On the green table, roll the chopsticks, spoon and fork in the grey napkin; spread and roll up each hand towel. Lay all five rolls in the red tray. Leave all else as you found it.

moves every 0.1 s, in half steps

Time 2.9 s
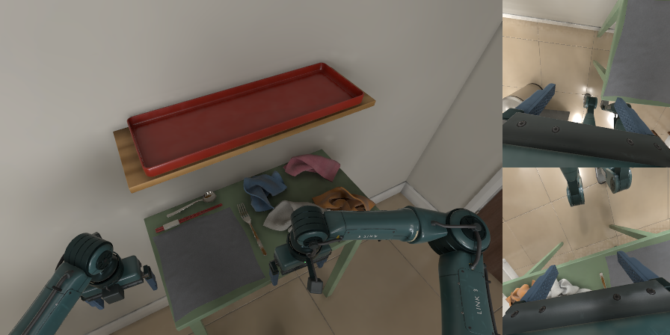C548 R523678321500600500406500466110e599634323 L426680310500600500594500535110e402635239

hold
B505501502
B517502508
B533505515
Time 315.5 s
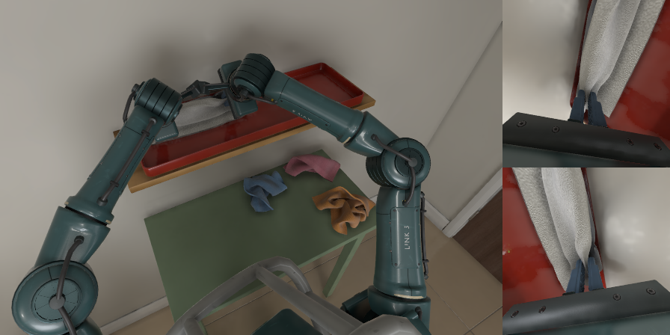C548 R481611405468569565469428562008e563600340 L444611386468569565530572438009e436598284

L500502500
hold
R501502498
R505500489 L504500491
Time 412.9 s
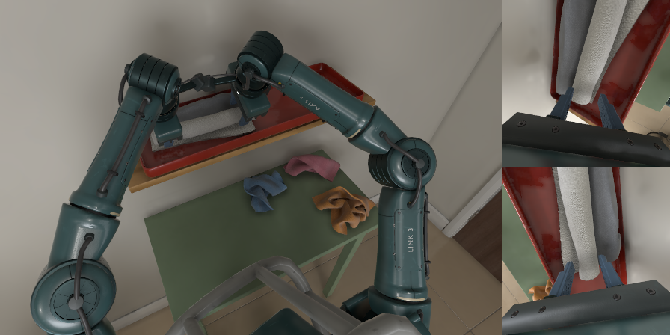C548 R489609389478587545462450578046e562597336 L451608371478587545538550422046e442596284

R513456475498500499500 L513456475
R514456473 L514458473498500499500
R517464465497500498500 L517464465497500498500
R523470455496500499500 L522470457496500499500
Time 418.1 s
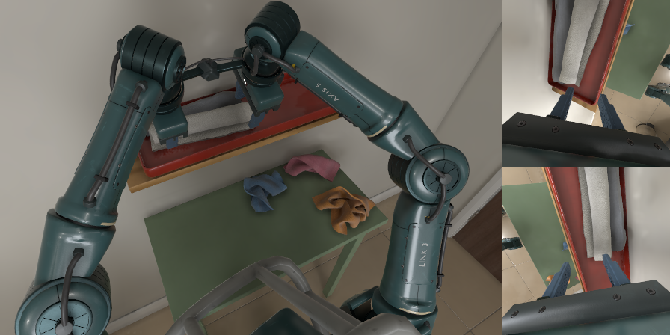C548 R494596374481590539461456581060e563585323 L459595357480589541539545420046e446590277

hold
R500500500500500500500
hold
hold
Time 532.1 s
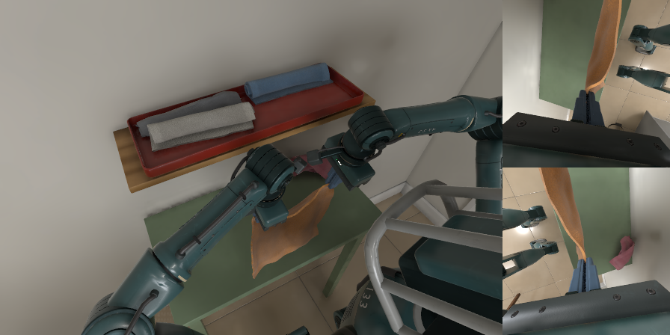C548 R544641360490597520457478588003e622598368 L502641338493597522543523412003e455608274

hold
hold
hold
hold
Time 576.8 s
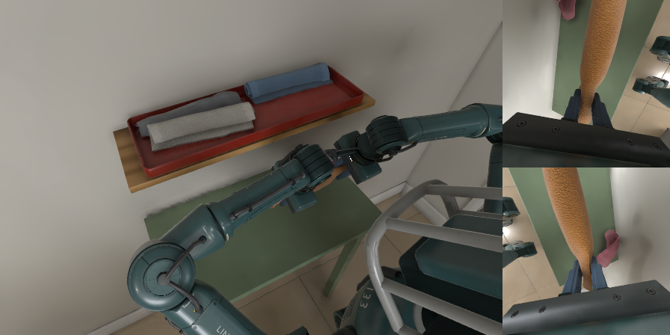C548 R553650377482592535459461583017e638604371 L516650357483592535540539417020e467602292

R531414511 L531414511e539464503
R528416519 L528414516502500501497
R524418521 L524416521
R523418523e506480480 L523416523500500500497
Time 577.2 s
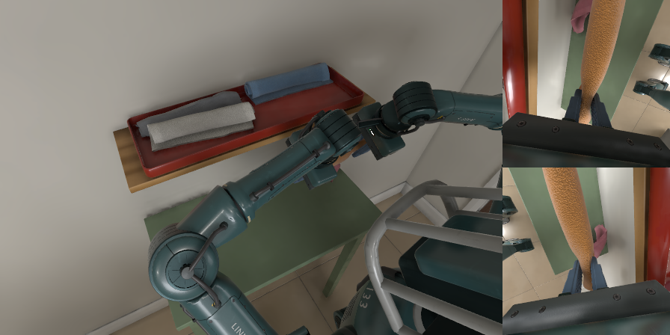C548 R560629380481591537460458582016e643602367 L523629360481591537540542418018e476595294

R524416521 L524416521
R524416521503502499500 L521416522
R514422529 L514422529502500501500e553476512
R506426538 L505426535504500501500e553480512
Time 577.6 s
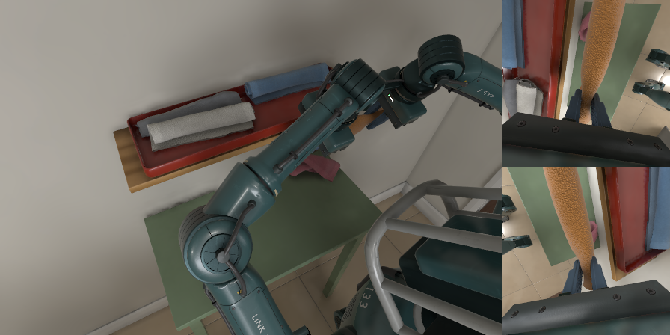C548 R565612385481591538460458581016e642597363 L528611366481591537540542418018e487590297

R502430540502500501500 L500430539e555486518
R501434537503500502500 L500434539503500502500e559490521
R501458523 L500458524
R502486508
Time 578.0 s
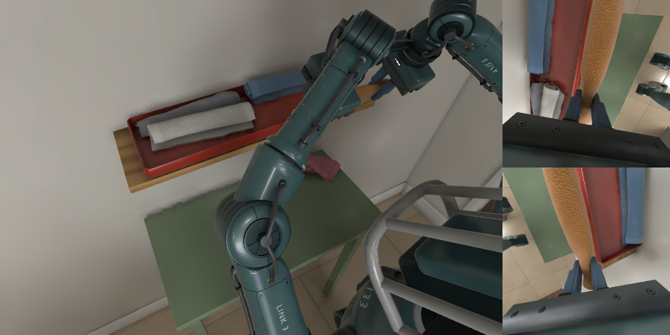C548 R565599392480590539461457581016e637594361 L528599372481590539539544419018e498587301

hold
hold
hold
hold
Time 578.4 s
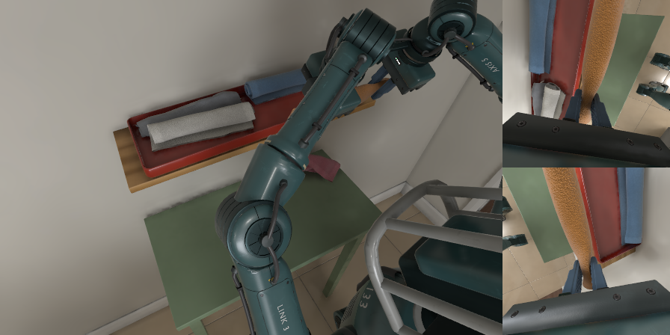C548 R565599393480590539461456581016e637594361 L528598373480590539539544419018e498587301

hold
hold
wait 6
R498520511503500499500 L499522509
R494540523504500501500 L497540522503500502500
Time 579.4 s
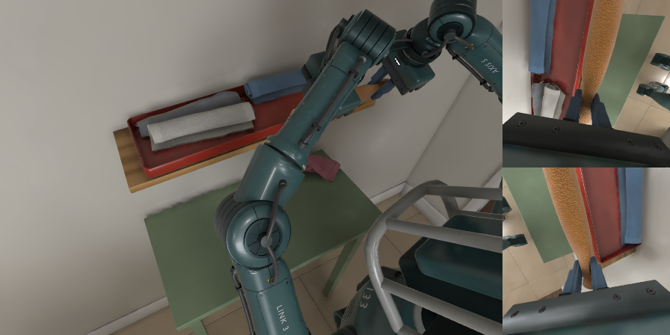C548 R565600393480590540461455580016e637594362 L528600373480590540539544419018e497588301

R486540541507500505500 L486540541508500503500
R478528557510500507500 L476526556511500505500
R470516569513500506500 L469516566513500506500e501514520
R466512571514500505500 L466512571513500506500e507514522
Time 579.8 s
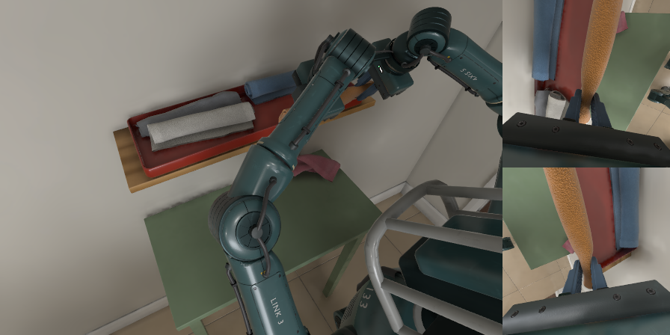C548 R561606403478587545462450578016e637598366 L525606383478587545538550422018e495591305

R470512562511500505500 L468514561511500505500e504514519
R476516549511500505500 L473518550508500506500
R479518544511500505500 L478518543508500506500
R479518541509500504500 L479518541509500504500
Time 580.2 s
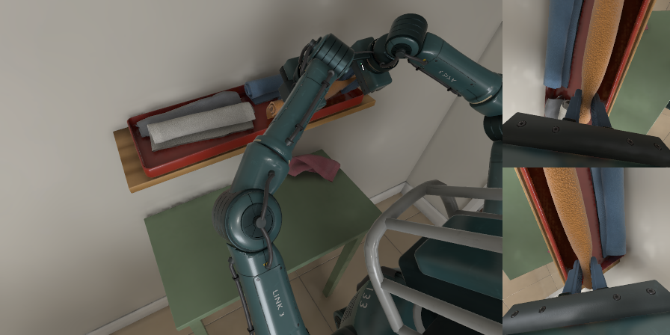C548 R555610417474581552464442573016e633601369 L518610396474582552536558427018e496595309

R481516538507500505497 L481514538509500504500
R485512533507500505500 L482514534508500503500
R486512531508500503500e494504505 L487512530505500503497
R485512533508500503500e492502504 L484512530505500503500
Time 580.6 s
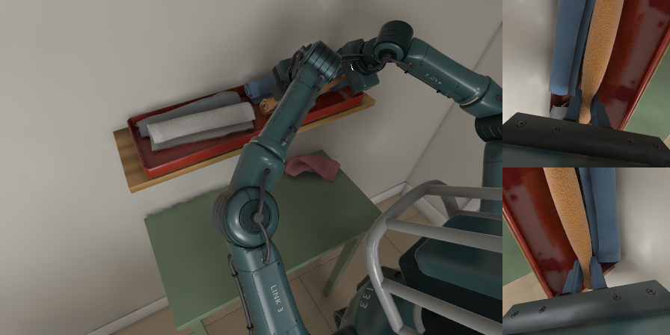C548 R551613424472578556466437570015e631603371 L514613404472578556534563430017e495598312

R483510535507500505500 L482510534507500505500
R482508536507500505500 L481508535509500504500
R489504524506500502500 L489506524506500502497
L494500508502500501500
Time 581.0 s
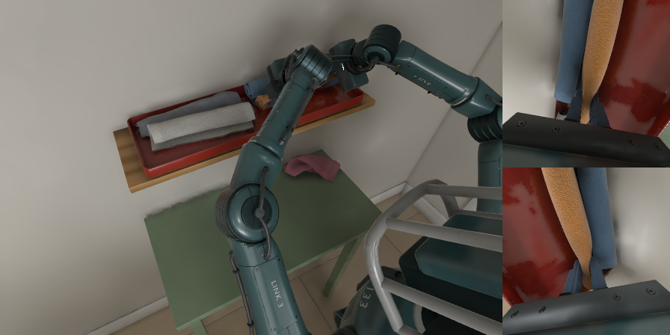C548 R548615431470574560467433567015e629604372 L511615411471574560533567433015e495600314

R502500501500500500497 L500498500500500500497
R502500501
hold
hold
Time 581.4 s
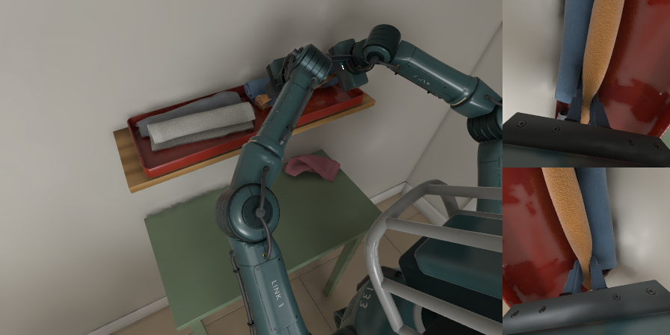C548 R548615431470575560467433567015e629604372 L511614411471574560533567433015e496600315

hold
R498500506503500499500 L497502505502500501500
R495500511 L495502511
R494502513502502501500 L493504514502500501500
R494502513503502502500 L494504513
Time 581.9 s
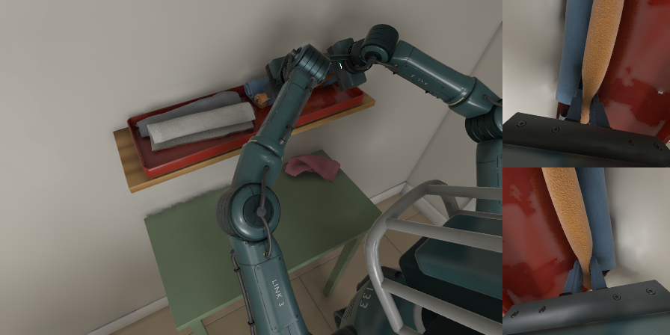C548 R547615433470574561468433566015e628604373 L510615413471574561533568434015e496601315

L495502507
R499500504
L499500502502500501500
hold
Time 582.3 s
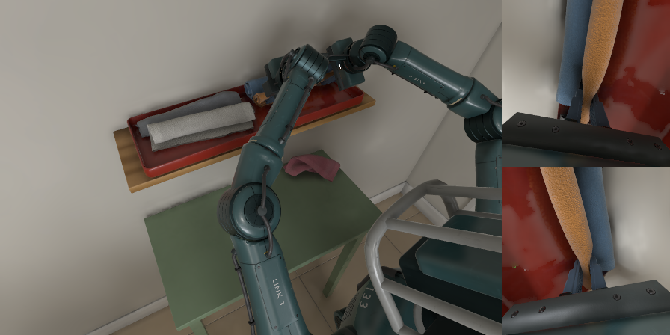C548 R546615434470573562468432566015e627605373 L510615414470573561532568434015e496601316

hold
R501496498500500500504 L499496497500500500504
R502492497500500500511 L501490496500500500511
R503488495 L503488495
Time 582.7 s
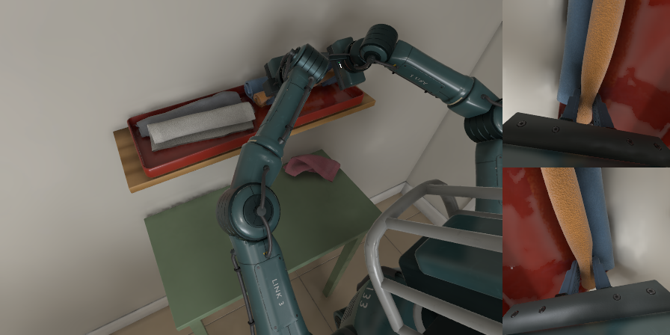C548 R547614433470573561468432566026e627604373 L510614413470573562532568434026e496601315

R502488494500500500512 L503488495500500500512
R502490494 L503488495
R502490494500500500515 L503488495500500500516
R502492497 L503492495e509490494
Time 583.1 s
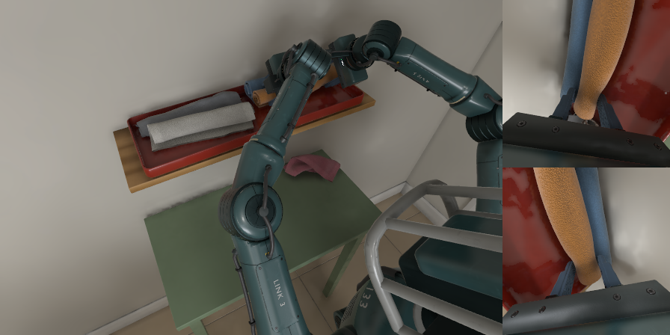C548 R547612432470573561468432566047e627603372 L510611412470573561532568434046e497600315

R502494497 L503494495e506490495
R505492489 L505492489
R508490481 L507492483
R510490478 L509490480
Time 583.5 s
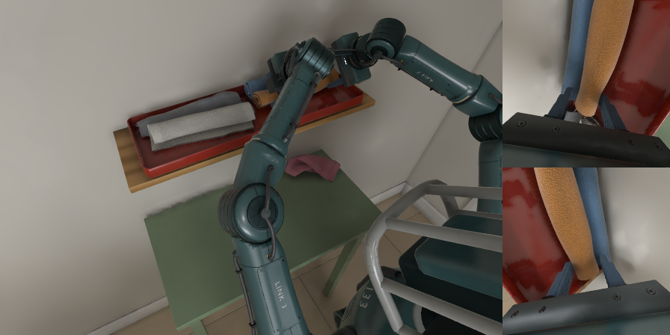C548 R548610431470573561468432566050e629603371 L511610410470573562532568434050e497598313

R510490478498500499500 L513488477
R516478470492500497500 L516476470492500497500
R521464459489500495500 L518464459487500494500
R523456453486500493500 L523456455486500493500
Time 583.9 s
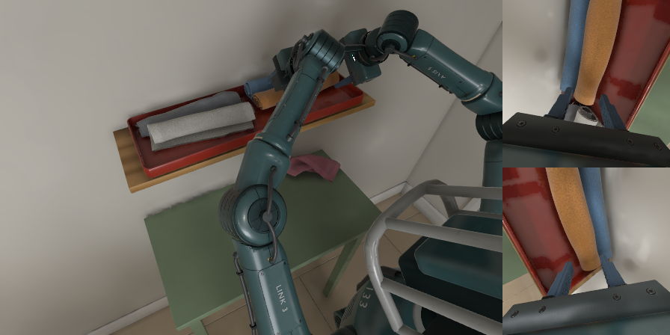C548 R552605423471576558467435569050e630600369 L515605403472576558533565431050e498595311

R523458453486500493500 L523458455486500493500
R522466454486500493500 L523466455486500493500
R523474455487500494500 L522474454487500494500
R523476453487500494500 L522478454487500494500
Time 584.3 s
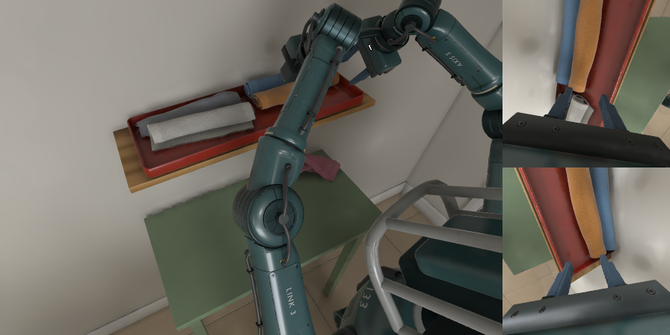C548 R557598413476583550464444575050e629596365 L520597393476583550536555425050e504592309

R521478456487500494500 L522478457489498495500
R512488472 L514486473492500497500
R506496492 L506496492
hold
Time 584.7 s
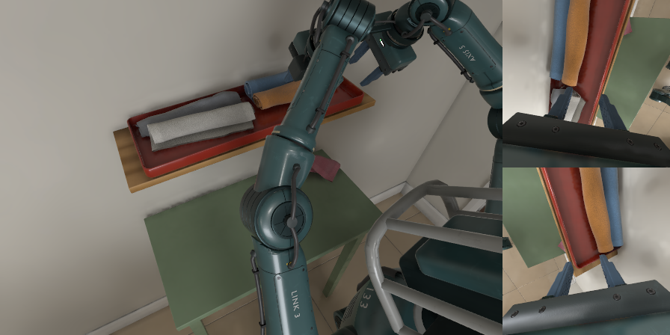C548 R559594407478586545462450578050e628594363 L522594387478587545538550422050e506591308

hold
hold
hold
R517514478497500498480 L514512476497498498482e481490482
R538524456495500497500 L531526451495498497500e464486471
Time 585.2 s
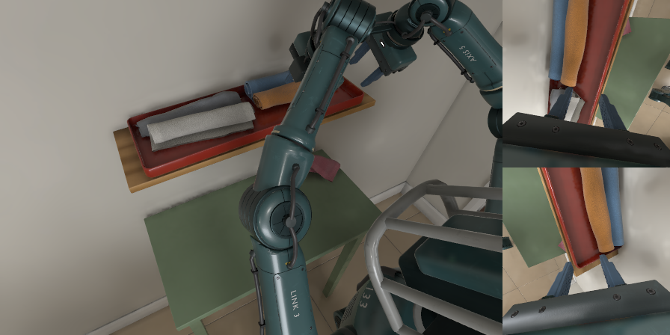C548 R561596405479587544462451578050e630594363 L524596386478587544538549422045e505590307

R548526443494500498500e563508492 L537528438495500497500e461488468
R547532445494500498500 L537534443493500495500e465494476
R541556458492502497500 L529556457495496494500e460502485
R536582472492502497500 L525582471498492492500e452512492
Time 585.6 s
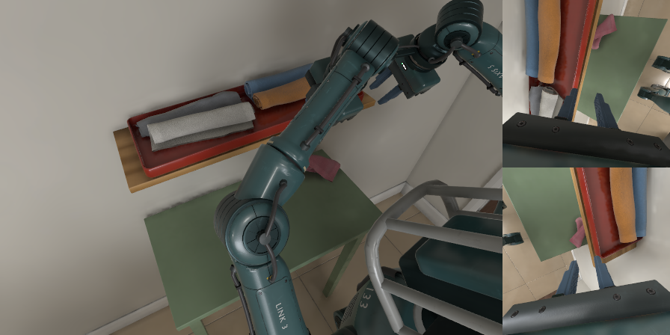C548 R570602395480589542461454580030e644597362 L530602374480589541540546421032e496589302

R535594480491504499500 L521594476500492490500e453516494
R535594480491504499500 L521596476500492490500e461518497
R535594478493504500500 L521594476500490490500e466518501
R534594479494504498500 L520594478500490490500e472518505
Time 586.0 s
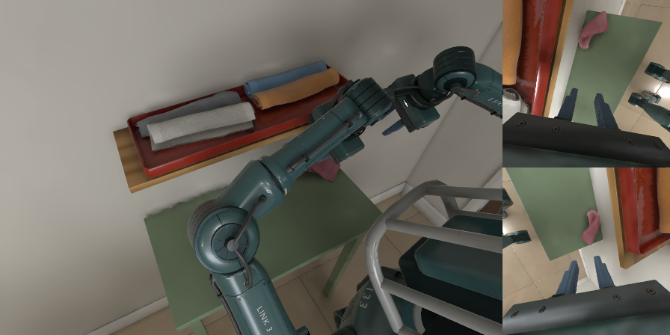C548 R577622390482591537463459583030e657607364 L535622369483590540548543424032e487592301

R527586489492504497500 L515588489500488490500e480518511
R518578498489504498500 L508582503498486489500e486522517
R512574503489504498500 L503582509496484488500e490524522
R514574505489504498500 L504582508498484489500
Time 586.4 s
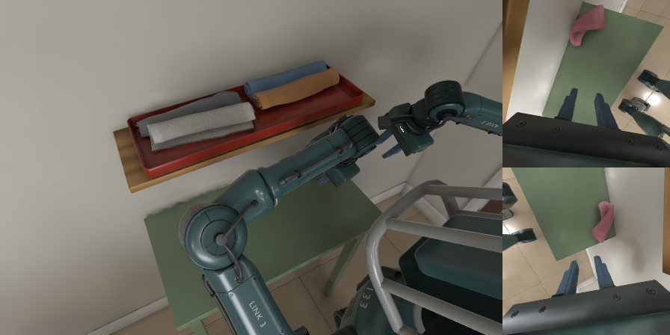C548 R583642389484594532466465587030e663615366 L538643368487592537560537429032e483597304

R515574503491504496500 L504580508498484489500
R515574503491504496500 L504580508498484489500
R512574503492504497500 L504580508498484489500e497524522
R511572505491504499500 L504578512498484489500e500524522
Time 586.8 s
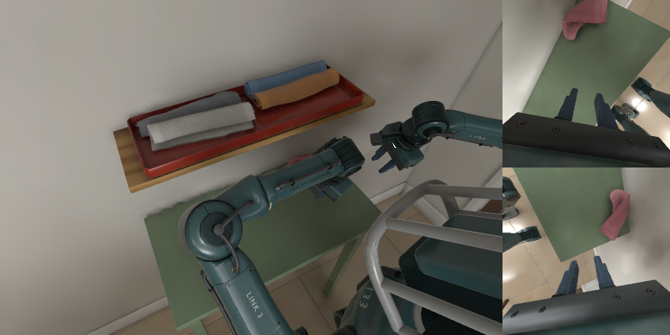C548 R586658390488596526468472590030e666623367 L539661370490593535571531437032e482603309

R508566510489504498500 L497570529498480489500
R500562517491506496500 L489564548498476489500
R496558519492506497500 L485558558499474487500
R496556519492504497500 L483556556499474487500
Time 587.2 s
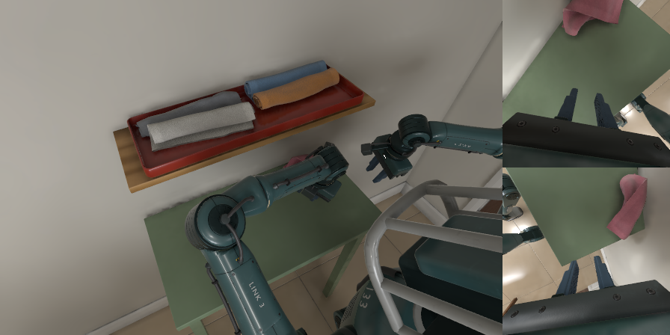C548 R587672393491598519471479593030e666628369 L537675379493595532583523450032e482610315

R496556519491504496500e489508512 L484558555499474487500
R496556519491504496500e487506513 L485556558500476490500
R494546520494504498500 L481544562500476490500
R489538519494504498500 L480532569501476491500
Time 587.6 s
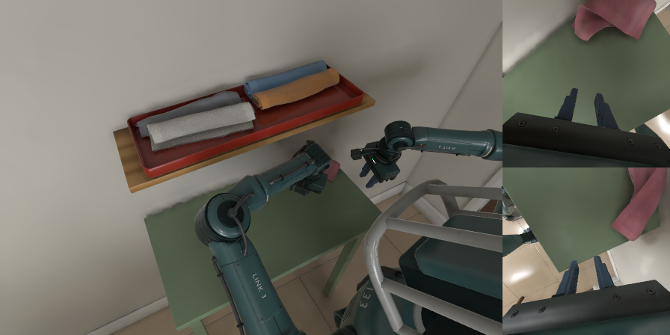C548 R586684397493599514473485595030e663630372 L534686391495595529593515466032e484619322

R488534521494502498500 L479528570501476491500e527534528
R488534521494502498500 L479526570500478493500e532532527
R489534519495504497500 L480524571502478494500
R489532517497504498500 L479524566502478494500
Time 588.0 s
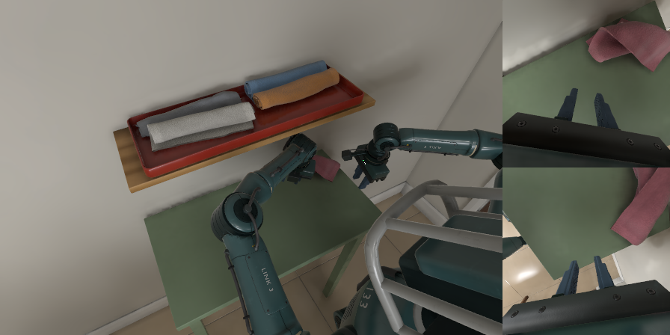C548 R584690401495599509475490596030e658631376 L530691405496596528598510481032e491627329

R492520512 L487516540501486496500
R497506505498500499500
L502498501
hold
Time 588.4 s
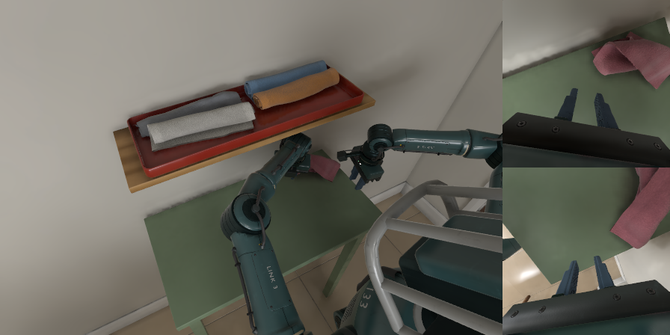C548 R582694403497600508476492597030e656632377 L528694412496596528599508489032e494631331

hold
hold
R503498499 L500498500
hold
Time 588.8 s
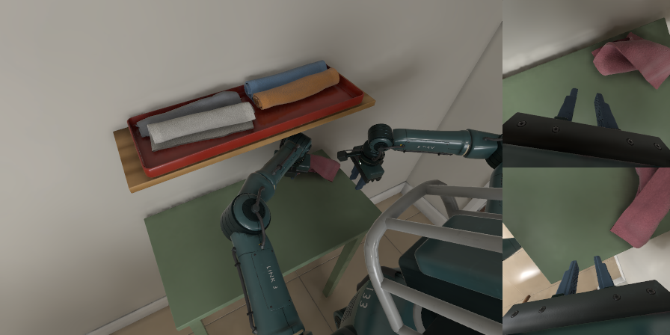C548 R582693403496600508476492597030e657632377 L528694412496596528599508489032e494631331

hold
hold
R490506515 L499506509501492491497
R480514530 L495512518501482481500
R477518537497502501500 L493516522500478478500
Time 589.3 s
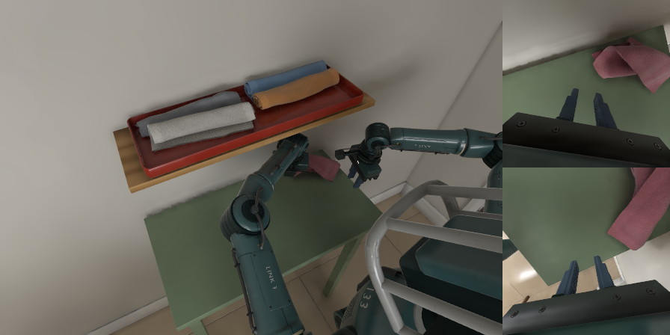C548 R580695406496600508476492597030e654632378 L527695414500596529600501496029e494634331

R478518536 L494514520502480479500
R476516535500502500500 L495514521502480479500
R476518535498502499500e461500515 L493516522500480478500
R476520535 L495520521500482476500
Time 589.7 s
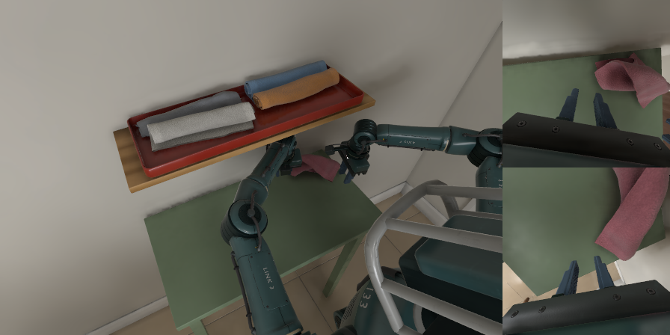C548 R575699414497600506477494597030e646633382 L526698419511595530598485511029e493639332

R476522532498500499500 L498522521498482474500
R474522531497500498500 L498522521498482474500
R476522527497500498500 L499522519497484476500
R486512517 L499514512499490484500
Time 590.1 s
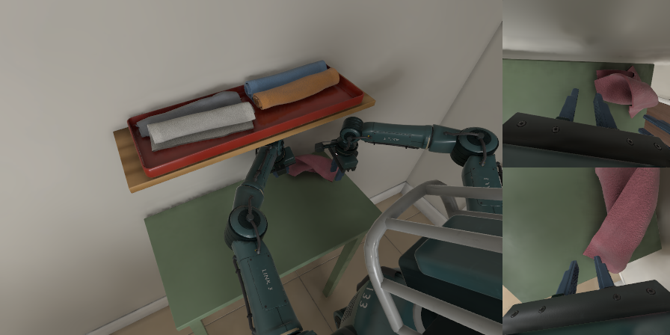C548 R570703420498600504478496597030e638635385 L525702422523592530592469522029e494647333

R495504507500500500500
hold
hold
R499504502 L505502503502498487509
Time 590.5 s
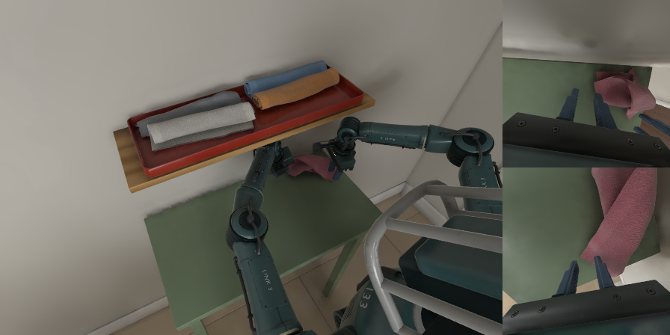C548 R569704421498600503477496597030e637636385 L526703423527591531590465525029e494648333

R496508502 L510506507503496475500
R496512502 L510508507503494471500
R497512501 L513506506503496471500
R499510502 L516506509501498477500
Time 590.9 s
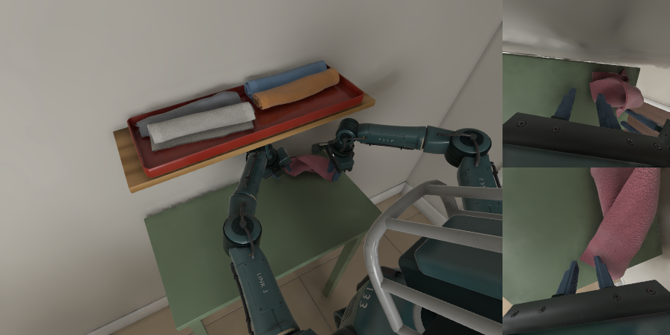C548 R569706421498600503478496597030e636637385 L528704425543584533581447527038e491653332

R499510502 L518506510500500486500
R500512500 L520504509500502490500
R498512499 L519504511501502491500
R498510499 L519502511502500494500
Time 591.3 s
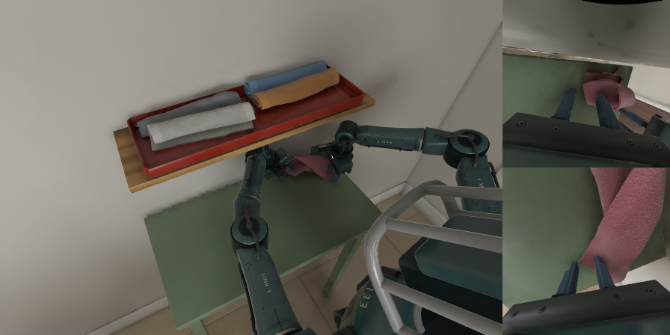C548 R568708421498600503477496597030e635638385 L532705427551579533575440527038e497657334

R500510500 L520500509
R501508498 L520500509
R500508500 L519500511
L513500506
